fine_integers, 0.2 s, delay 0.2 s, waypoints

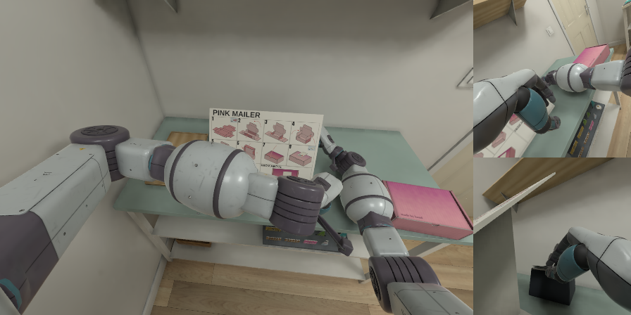R 894 -197 886, 43 81 -41, 60 9 80, 2, tips 22 46 154, 30 65 155, 6 71 155. L 474 -188 987, 17 -13 -98, -78 58 -21, 37, tips 22 -29 153, 30 -87 154, 6 -87 154. Base. Head 6 47. Camera 172 8 1483, 68 7 -73, 10 -99 0
89395,-19715,88638,-12524,-23127,-16995,186,2187,4580,15380,2998,6488,15454,596,7124,15533,47376,-18773,98688,-13622,27072,-2934,3714,2155,-2933,15319,2987,-8661,15433,572,-8712,15405,0,0,0,1014,8184

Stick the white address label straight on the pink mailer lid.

89416,-19691,88539,-12744,-23092,-17035,0,2092,5045,15310,2996,6398,15422,608,7017,15439,47354,-18755,98676,-13725,27051,-2867,3635,2179,-2979,15325,2989,-8665,15454,647,-8694,15450,1,40,1,1012,8183
